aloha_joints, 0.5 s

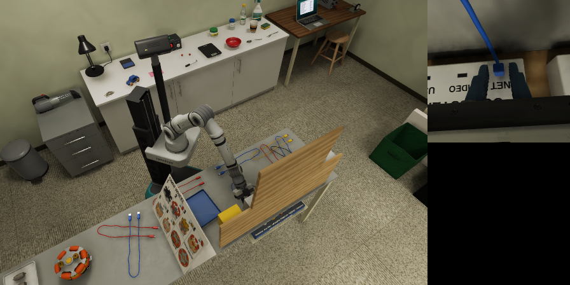R joints 22 36 111 -132 17 146, 649 -291 66, 55 -46 -69, 64 77 0, 28. Torso joints 420. Base. Camera 675 -973 1481, -21 59 -78, 95 33 -1
[0.384, 0.631, 1.931, -2.298, 0.301, 2.544, 0.25, 0.420, 0.000, 0.000, 0.000]

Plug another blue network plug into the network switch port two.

[0.251, 0.465, 2.109, -1.876, 0.543, 2.592, 0.25, 0.420, 0.000, 0.000, 0.000]
